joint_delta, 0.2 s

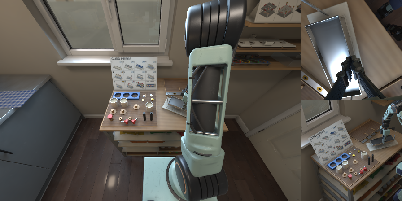R joints -10 30 -28 119 25 33 81, 448 -108 956, 5 -2 -100, -89 44 -5, 3. Torso joints 428. Base. Camera -3 136 1561, 66 0 -76, 1 -100 0

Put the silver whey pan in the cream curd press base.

R502504506511506489496497 B500500500
